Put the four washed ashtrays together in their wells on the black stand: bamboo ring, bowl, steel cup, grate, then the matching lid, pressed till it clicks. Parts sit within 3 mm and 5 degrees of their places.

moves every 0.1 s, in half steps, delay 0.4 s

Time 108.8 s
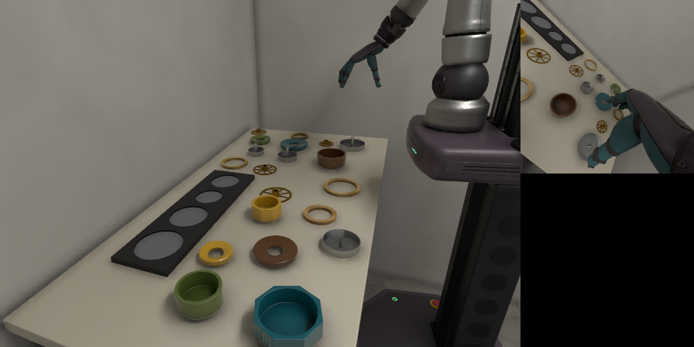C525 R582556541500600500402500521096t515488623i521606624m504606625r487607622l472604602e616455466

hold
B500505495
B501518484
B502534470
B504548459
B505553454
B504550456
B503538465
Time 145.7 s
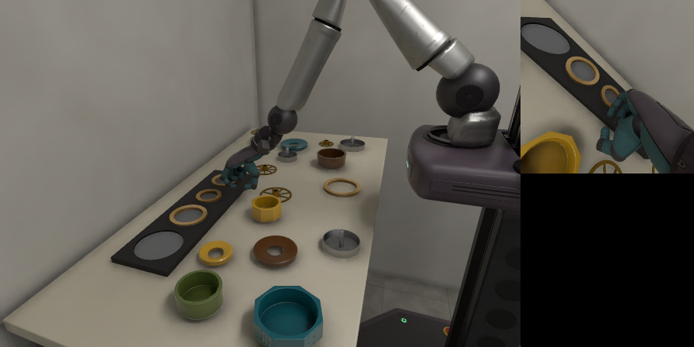C525 R486610462497600501403497522010t518529606i518566608m506543574r490541566l479539560e553480460

R641510545
R639512546498502499500
R639512546
R634516543
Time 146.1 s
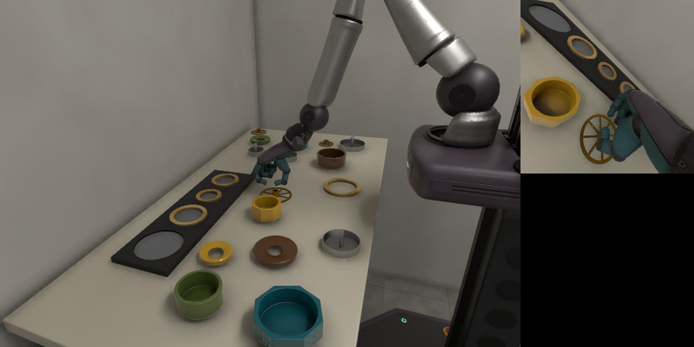C525 R508612469498600501403498523010t518529606i518566608m506543574r490541566l479539560e564478472

R627518539500500498500e594514565
R605524532500500498500
R578526522
R547520513
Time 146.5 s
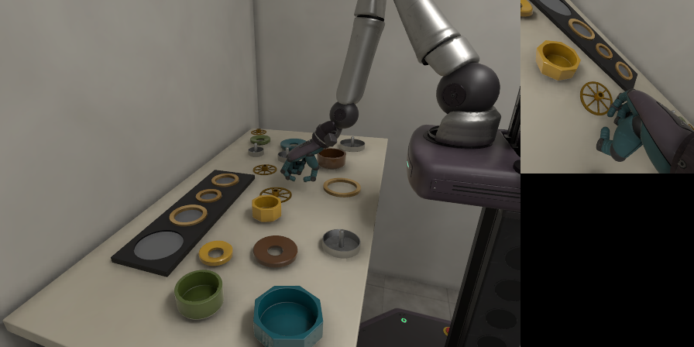C525 R529614477499600501403499524010t518529606i518566608m506543574r490541566l479539560e578478483

hold
R511504501
hold
hold
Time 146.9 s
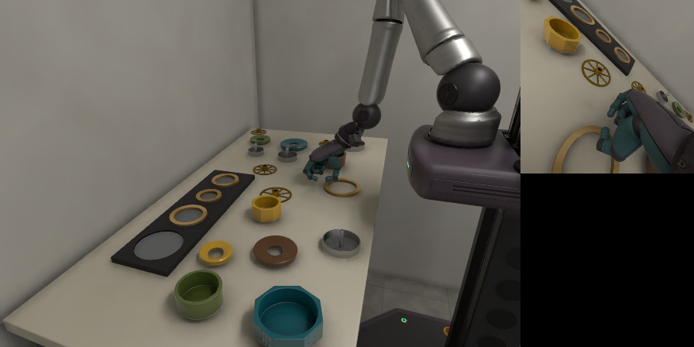C525 R543618481499600500403499524010t518529606i518566608m506543574r490541566l479539560e588481491

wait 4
R500498498
hold
hold
hold
R500510500
R502520500
R500526500
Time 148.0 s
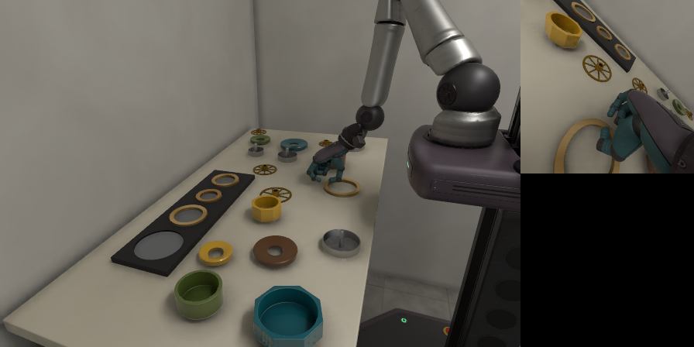C525 R544618481500600500403500524010t518529606i518566608m506543574r490541566l479539560e588482492

R500524498
R500516498
hold
R502504500
Rt499505500i500495500
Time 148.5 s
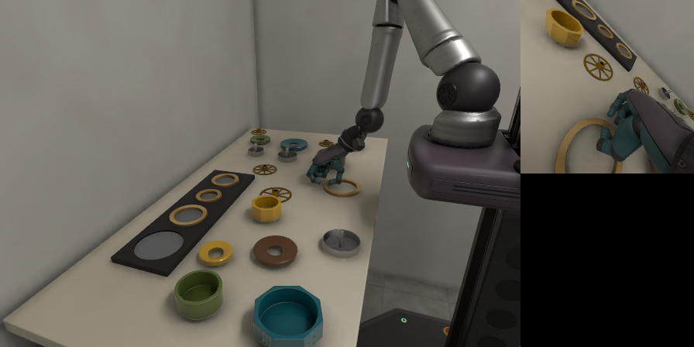C525 R544622481500600500403500524010t518529606i518566608m506543574r490541566l479539560e586485494

hold
Rt500504500i501495500
Ri501495500
Ri501495500
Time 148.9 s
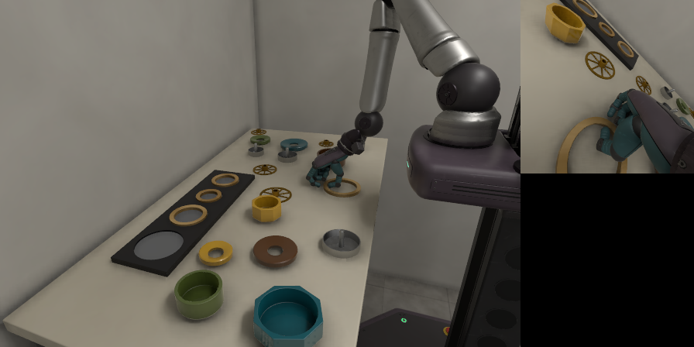C525 R544623481500600500403500524009t518530606i518565608m506543574r490541566l479539560e585487495

Rt500501500i500495500
Rt500503500
Rt500501499i500498498
Rt501503498i501497497m500500497r500500498l501501498
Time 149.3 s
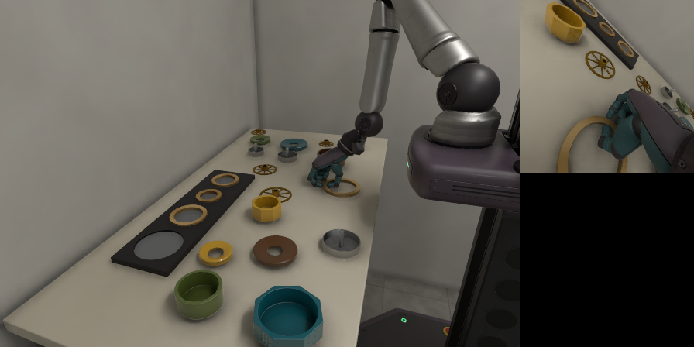C525 R544623481500600500403500524002t518534606i519559608m507543574r490541566l479539560e585487495

Ri501496497r500500497
R502498500t500504498i501495498m500500497l501500497
R502492500m500500497r500500497l501500497
R502486500m500500497r500500497
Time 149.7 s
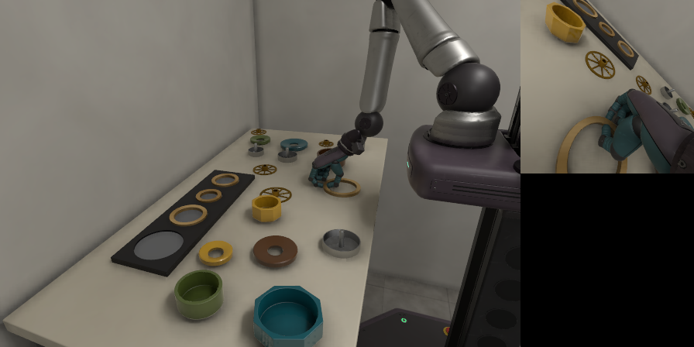C525 R544623481500600500403500524001t518534606i519557608m507543573r490541565l479539559e585487495

R502476500t500504498m500500497l500500498
R502470500m500500497r500500497l500500498
R502466500
R501470498m500500497r500501497l500501498
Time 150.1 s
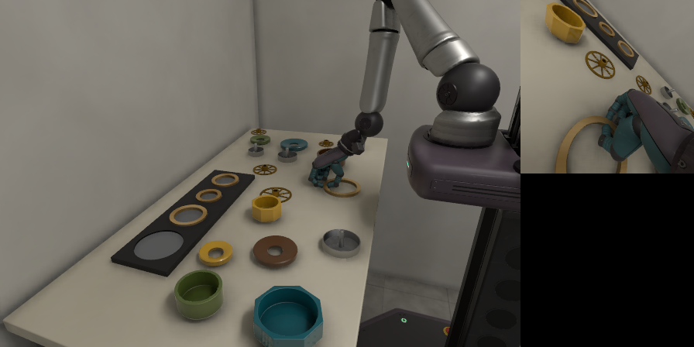C525 R544622481500600500403500524001t518534606i519556608m507543569r490541561l479539556e586486495

R501478498
hold
Rm500501498r499501498l500501499
R500498500
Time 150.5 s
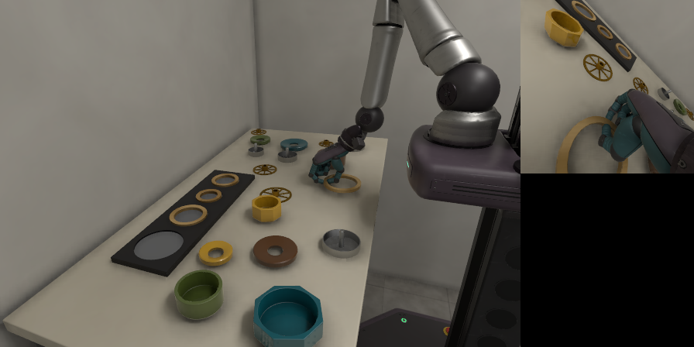C525 R544618481500600500403500524000t518534606i519556608m507543566r490540559l479540554e589481491

hold
hold
hold
R485478491
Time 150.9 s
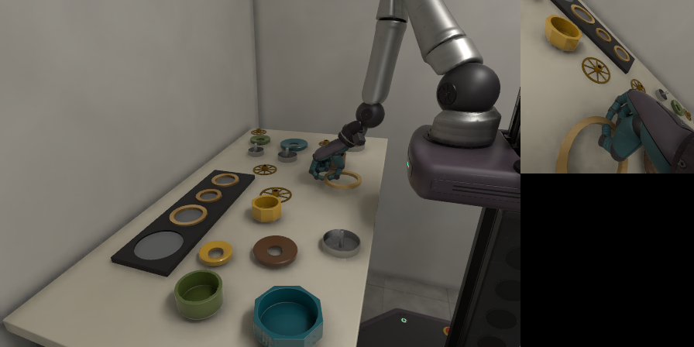C525 R544616481500600500403500524001t518534606i519556608m507544564r490542557l478541552e589480490

R467458482
R433448461500498500500
R404452444
R380468431500496500500
R368480424500496500500
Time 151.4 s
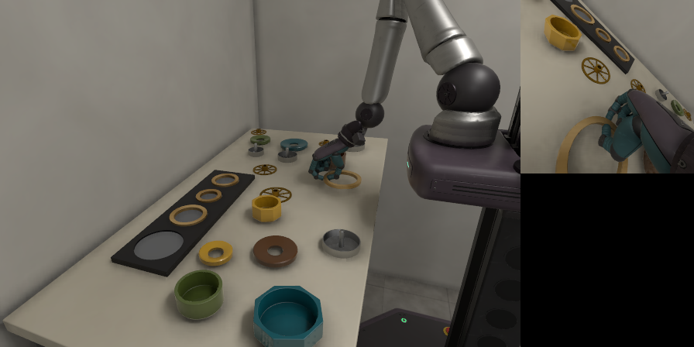C525 R543615481500600500403500524001t518534606i519556608m507544563r490542556l478541552e589478488

R365490420500494500500
R363494421500494502500
R365498420500494502500
R365498420500494502500
